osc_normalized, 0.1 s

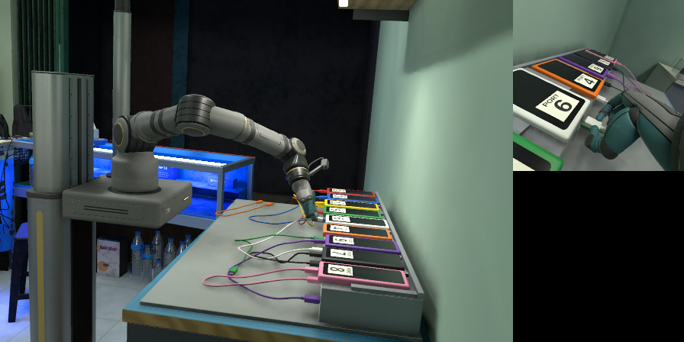R 583 -48 924, 43 -3 -90, -5 -100 1, 3, tips 15 27 90, 15 48 92, 5 37 54. Base. Camera 612 -1247 1250, -16 97 -17, 98 17 6

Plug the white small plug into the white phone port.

[0.011, -0.001, -0.002, 0.000, 0.000, 0.000, 1.00, 0.000, 0.000, 0.000, 0.000, 0.000, 0.000, 0.000, 0.000, 0.000, 0.000, 0.000, 0.000]
